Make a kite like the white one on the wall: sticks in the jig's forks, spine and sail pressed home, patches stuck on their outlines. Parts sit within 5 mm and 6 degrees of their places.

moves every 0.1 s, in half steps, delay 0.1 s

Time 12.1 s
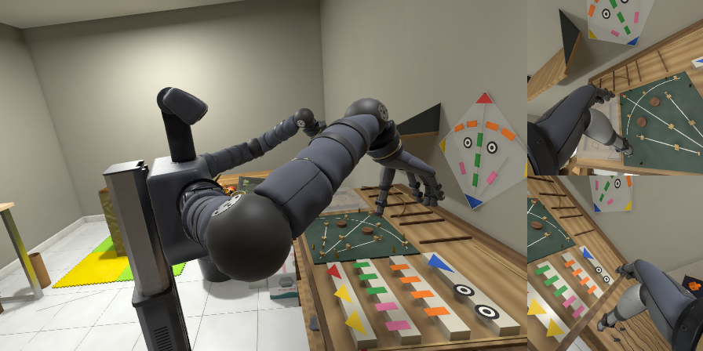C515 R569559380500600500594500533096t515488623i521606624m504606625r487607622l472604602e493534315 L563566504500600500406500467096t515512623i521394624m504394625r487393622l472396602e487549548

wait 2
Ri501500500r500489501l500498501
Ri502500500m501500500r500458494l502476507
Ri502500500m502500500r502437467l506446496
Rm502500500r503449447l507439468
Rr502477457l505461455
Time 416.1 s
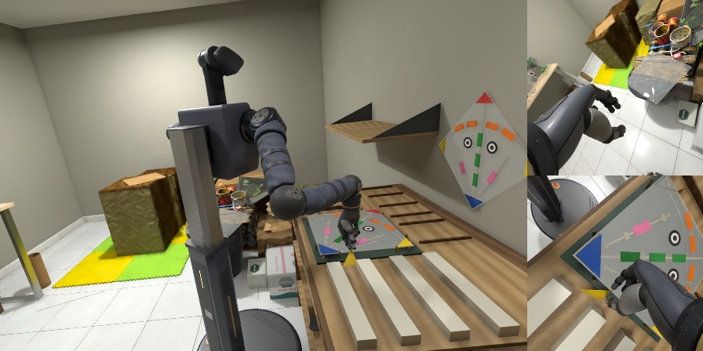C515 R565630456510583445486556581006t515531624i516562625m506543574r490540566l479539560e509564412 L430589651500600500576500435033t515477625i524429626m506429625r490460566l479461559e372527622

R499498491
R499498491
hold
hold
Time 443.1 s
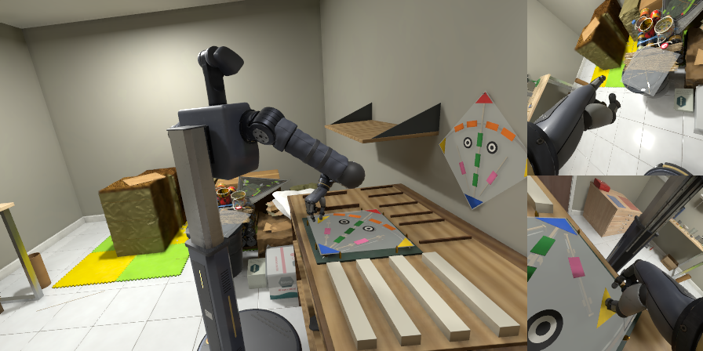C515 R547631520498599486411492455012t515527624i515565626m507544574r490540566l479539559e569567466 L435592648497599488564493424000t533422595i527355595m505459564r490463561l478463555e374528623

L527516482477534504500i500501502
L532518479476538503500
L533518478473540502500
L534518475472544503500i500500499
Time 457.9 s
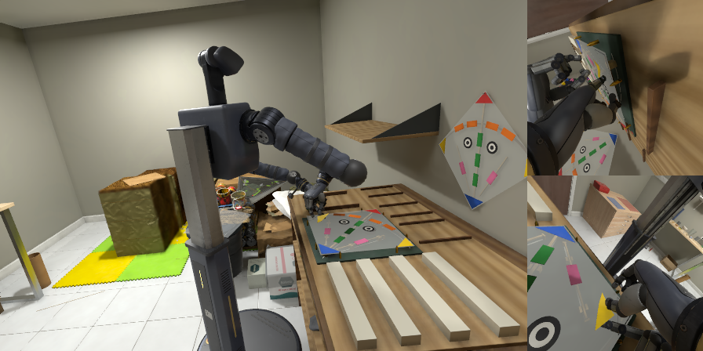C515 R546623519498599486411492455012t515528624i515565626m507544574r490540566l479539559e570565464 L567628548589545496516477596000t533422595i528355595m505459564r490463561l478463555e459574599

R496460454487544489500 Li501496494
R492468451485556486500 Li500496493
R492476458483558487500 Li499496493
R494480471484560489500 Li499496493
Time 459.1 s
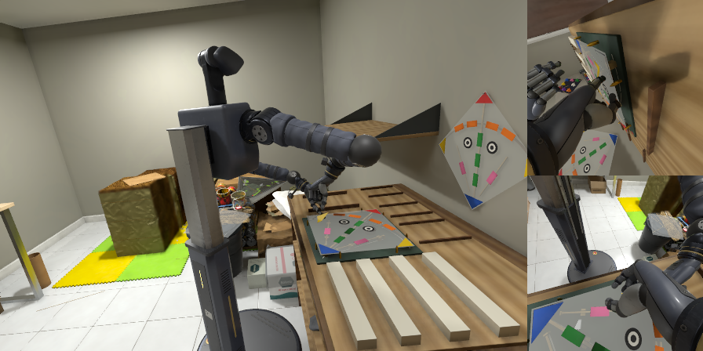C515 R547611506489590457427522565012t515528624i515565626m507544574r490540566l479539559e570541438 L567628548589545496516476596000t533422595i526356596m505459564r490463561l478463555e459574599

R522502517485560486500
R525504518485558486500
R526508520483558487500
R527510521483560487500
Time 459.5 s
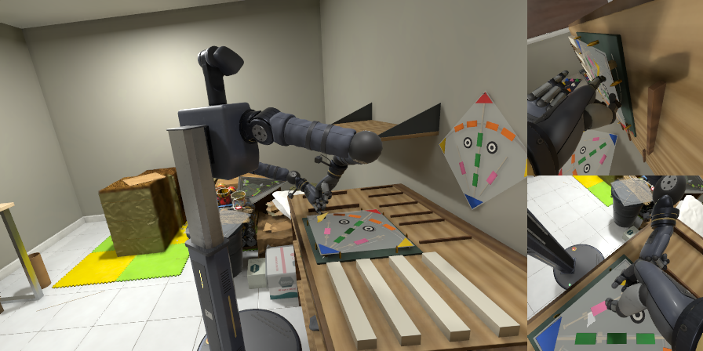C515 R552612510477585453469539587012t515528624i515565626m507544574r490540566l479539559e570538437 L567628548589545496516476596000t533422595i526357596m505459564r490463561l478463555e459574599

R528512523484560484500
R528512523484558484500
R528512523483558487500 Li501500501
R529512522483560487500 Li501501502
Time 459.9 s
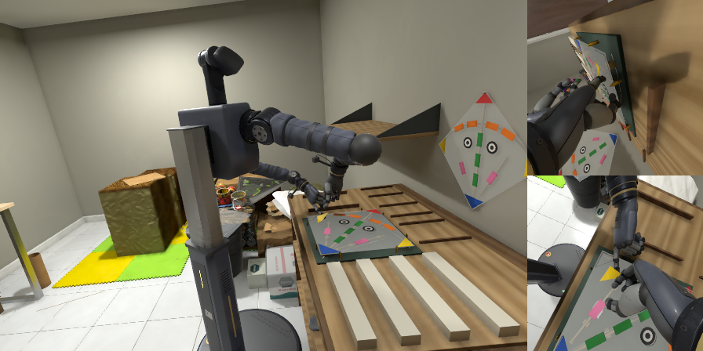C515 R558614515465583455512551585012t515528624i515565626m507544574r490540566l479539559e571541438 L567628548589545496516476596000t533422595i526356596m505459564r490463561l478463555e459574599

R529514522485560486500 Li501500501
R528512520484560484500 Li501501501
R526512517482558485500e504522523
R524514516483554487500 Li501498497
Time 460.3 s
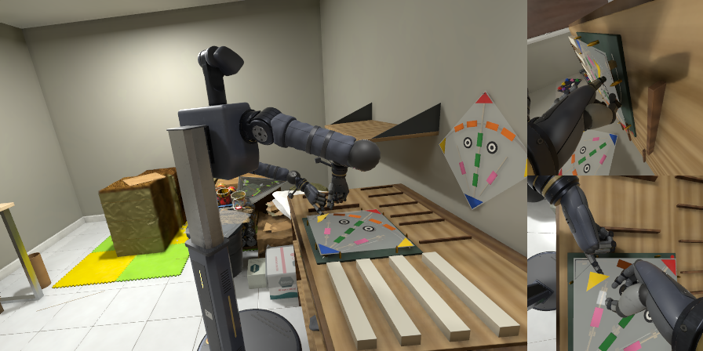C515 R563616519457582462547557568012t515528624i515565626m507544574r490540566l479539559e571545441 L567628548589545496516476596000t533422595i527357597m505459564r490463561l478463555e459574599

R517516518487550489500
R502524520490534492500 Li501498496
R490530522
R484532524499502498500 Li501501500
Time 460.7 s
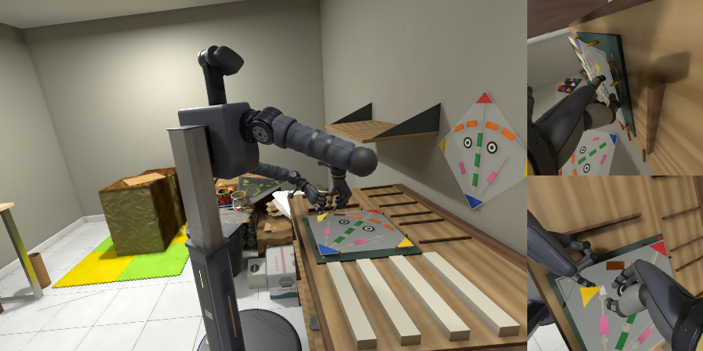C515 R565621523452582468568558545012t515528624i515565626m507544574r490540566l479539559e571551446 L567628548589545496516476596000t533422595i527355594m505459564r490463561l478463555e459574599

R483530522 Li501502503
R488520514 Li500504506
Li500504506
Li500505506
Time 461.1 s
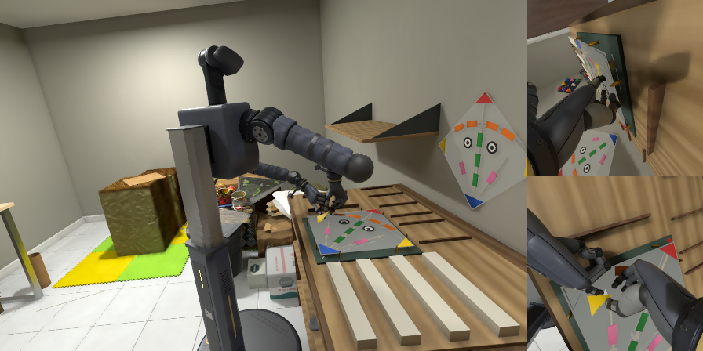C515 R562626527452582468568558545012t515528624i515565626m507544574r490540566l479539559e570557451 L567628548589545496516477596000t533422595i527357597m505459564r490463561l478463555e459574599

hold
R500500500 Li501501502
Li501498498
Li502495495
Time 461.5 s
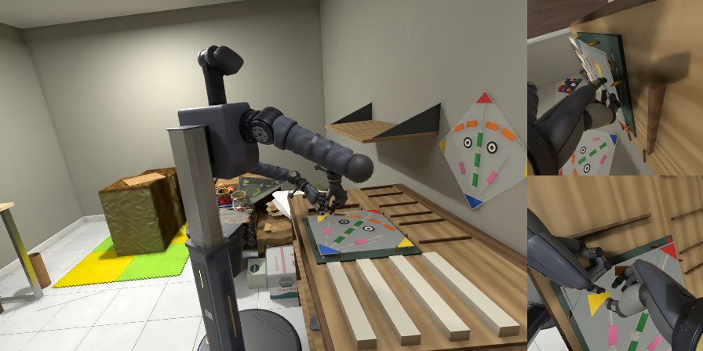C515 R562626527452582468568557545012t515528624i515565626m507544574r490540566l479539559e570557451 L567628548589545496516477596000t533422595i526359600m505459564r490463561l478463555e459574599

Li502494492
R499504498 Li502496494
R498510497 Li502496494
R495514496
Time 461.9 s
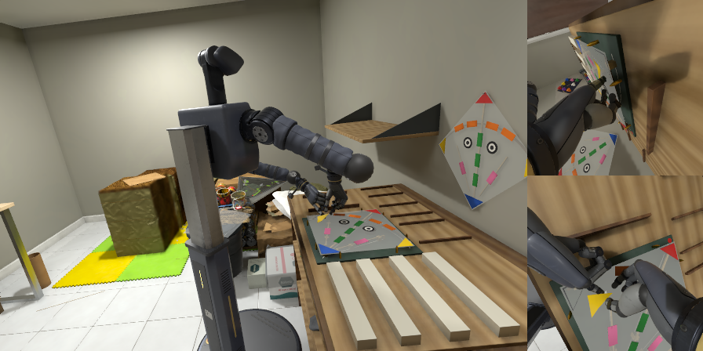C515 R562627526452582468568557545012t515528624i515565626m507544574r490540566l479539559e570557451 L567628548589545496516477596000t533422595i527356596m505459564r490463561l478463555e459574599

R495512496
R491506493 Li502496494
R486502492 Li501496494
R486500492 Li501496493
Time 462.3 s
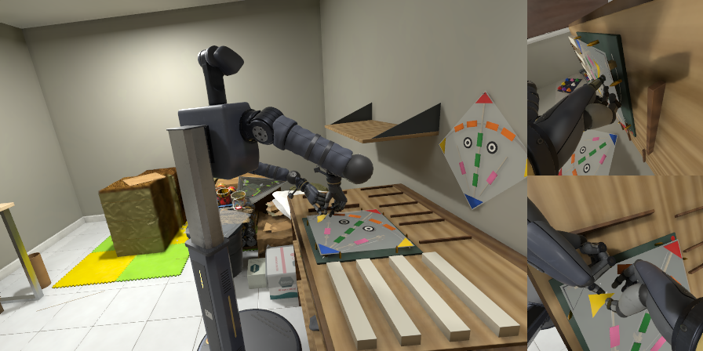C515 R561629525452582468568558545012t515528624i515565626m507544574r490540566l479539559e569558450 L567628548589545496516477596001t533422595i528353593m505459564r490463561l478463555e459574599

R487500494 L500498500i500496493
R491500496 L498496501
R495500496 L498494504i499499499
L496496509i499502503
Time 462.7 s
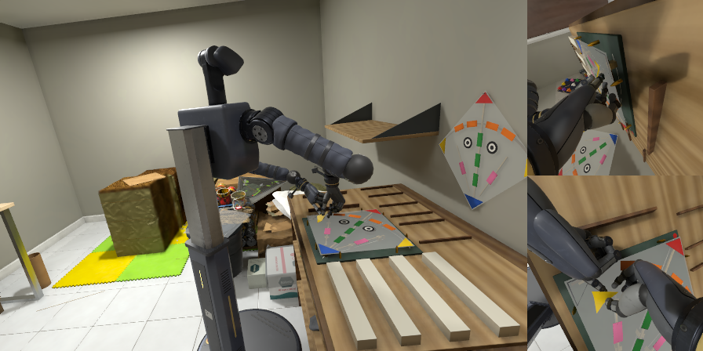C515 R559629524452582468568557545012t515528624i515565626m507544574r490540566l479539559e569557449 L567628548589545496516476596002t533422595i528351589m505459564r490463561l478463555e459574599

L494498513i500503504
R498500501 L493500516i500504505
L491500517i500504505
R497500499 L492500514
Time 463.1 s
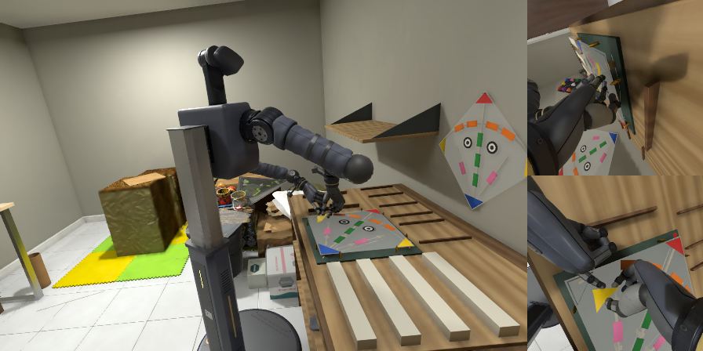C515 R558629524452582468568557545012t515528624i515565626m507544574r490540566l479539559e569557449 L566627551589545496516476596000t533422595i527354594m505459564r490463561l478463555e458574601

R495498499 L494502510
R495498499 L499504505
R495498499 L499504503
L500502500
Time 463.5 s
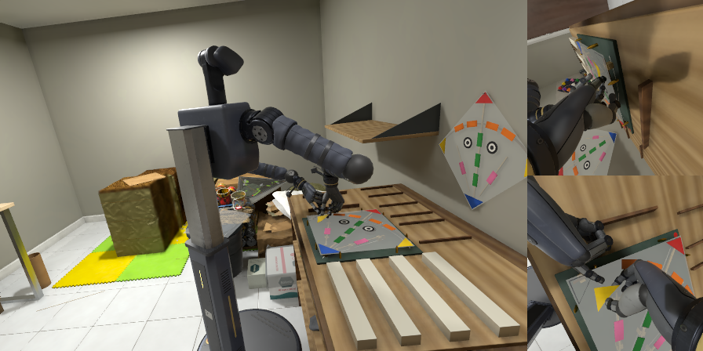C515 R558629524452582468568557545012t515528624i515565626m507544574r490540566l479539559e569557449 L565628553589545496516476596000t533422595i527357597m505459564r490463561l478463555e456574602

R497500499 L500502500
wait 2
Li500500499
R500498500
Rt500502500i500496499 Li501500499
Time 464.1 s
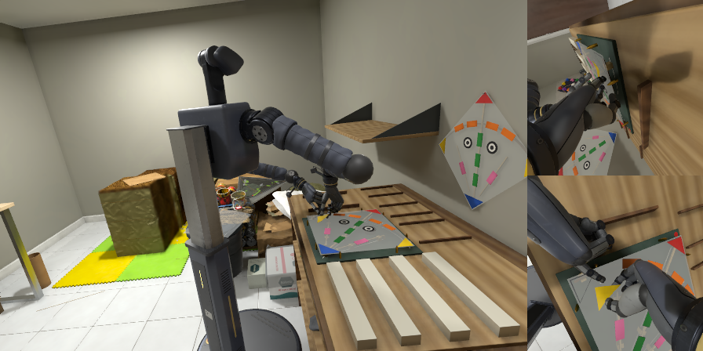C515 R557629524452582468568557545012t515528624i515565626m507544574r490540566l479539559e569557448 L565628553589545496516476596000t533422595i527357597m505459564r490463561l478463555e456574601

Rt499504500i500493500 Li501500500
Rt499504500
Rt500504500i501495500 Li500502503
Rt500504500i501493500 Li500504505
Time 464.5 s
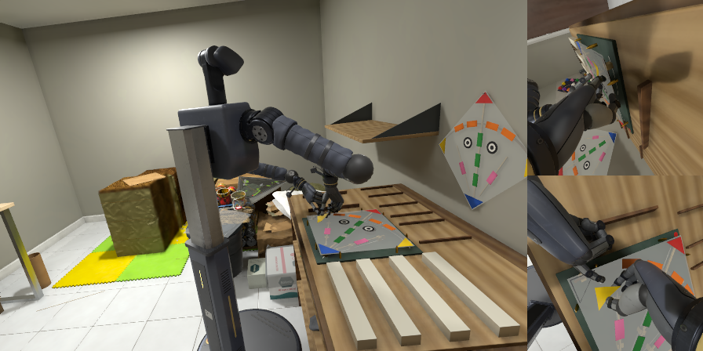C515 R557628524452582468568558545005t515532624i516559626m507544574r490540566l479539559e569557448 L565628553589545496516476596000t533422595i527357596m505459564r490463561l478463555e456574601

Rt500504500i501494500 Li500505506
Rt500504500i501493499 Li501504505
Rt500504500 Li502501502
Rt500504500 Li503497497
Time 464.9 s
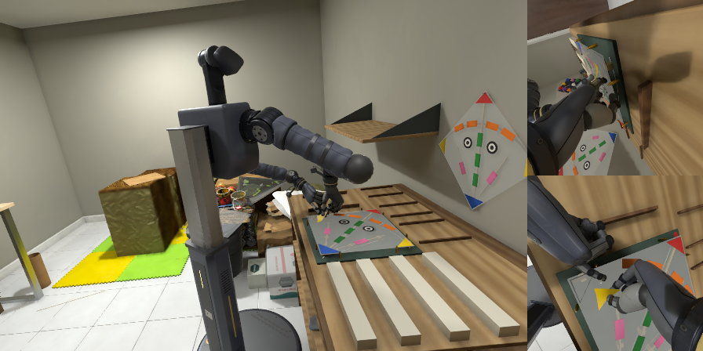C515 R557628524452582468568557545000t515536624i517552626m507544574r490540566l479539559e569557448 L565628553589545496516477596000t533422595i526360601m505459564r490463561l478463555e456574601

R501498502t500505500 Li503494493
Rt500505500i500501500 Li503496494
R501496502t500502499i500499499 Li503496494
R501496502t501506498i501493498m500500498r500500499l500500499 Li502496494
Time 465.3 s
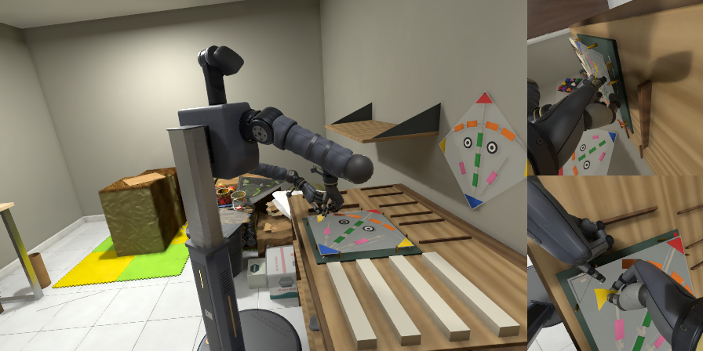C515 R557628524452582468568558545000t515539625i517552626m507544574r490540566l479539559e569557449 L565628553589545496516477596000t533422595i527356597m505459564r490463561l478463555e456574601

Rt501508497i502490497m500500497r500500497l500500497 Li501497495
R504498502t501509497m500500497 Li500500499
R504498502t501510497m500500497r500500497 Li499504505
Rm500500497r500500497l501501498 Li498507509
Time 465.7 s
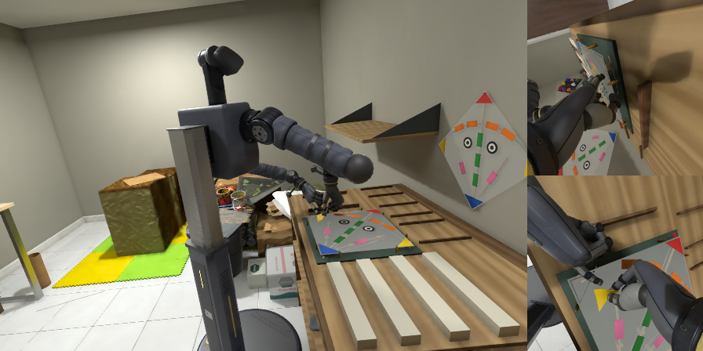C515 R558628524452582468568558545000t516539625i518551625m507544571r490540563l479539557e569557449 L565628553589545496516477596001t533422595i528354592m505459564r490463561l478463555e456575601

Ri500492497m500500497l501501498 Li498504506
R501500502t500509497m500500497r500500497l501501498 Li498504506
Rm500500497r500500497l500500498 Li499504505
Rm500500497l500500498 Li501501501
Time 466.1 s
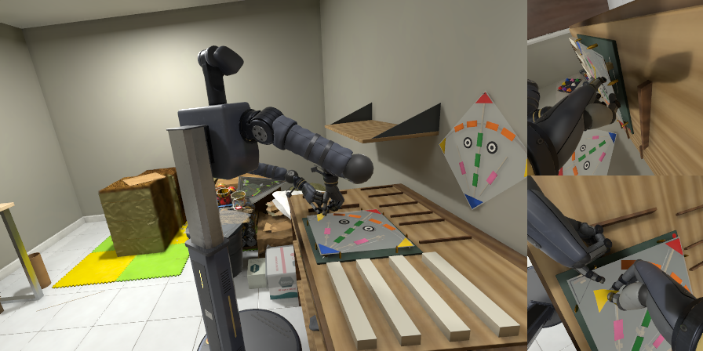C515 R558628524452582468568557545000t515540624i517551625m507544568r490540560l479540554e569557449 L565628553589545496516476596000t533422595i525358599m505459564r490463561l478463555e456574601

Li503497496
Rm500500497r500501498l500501498 Li505496494
Li505496494
Li505496493
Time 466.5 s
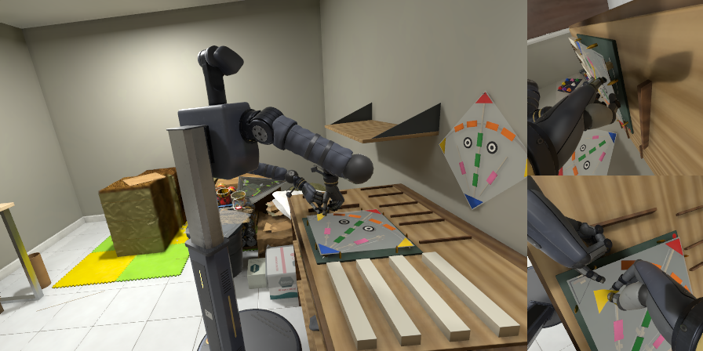C515 R558628525452582468568557545000t515540624i517551625m507544565r490540558l479541552e569557449 L565628553589545496516476596000t533422595i526358598m505459564r490463561l478463555e456574601

Rm500501499r499501499l500501499 Li504495493
Li503496496
R500498500 Li500503505
R500496500r500502499 Li498504506
